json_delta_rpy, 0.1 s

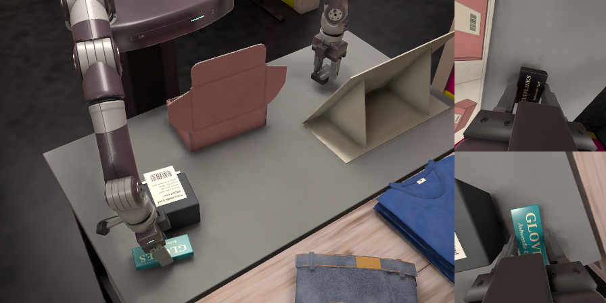R 582 -286 30, 7 23 -97, 97 -25 0, 54. L 287 438 51, -1 -1 -100, -98 -19 1, 49. Base. Camera 1246 -516 1029, -60 37 -71, 53 85 -1

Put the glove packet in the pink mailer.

{"right": {"position": {"x": -0.6, "y": 0.3, "z": 24.8}, "rotation": {"roll": -1.1, "pitch": 0.1, "yaw": 0.0}, "grip": 0.55}, "left": {"grip": 0.50}}
